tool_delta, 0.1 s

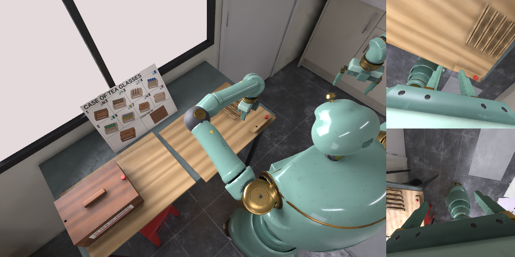R 631 749 646, -1 100 1, 89 1 -46, 110. L 206 887 614, 0 100 0, 57 0 82, 38. Base. Camera 1066, -4 85 52, 100 5 0

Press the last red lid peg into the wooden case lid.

R500500500500500500500 L474549502499500500500 B500500500
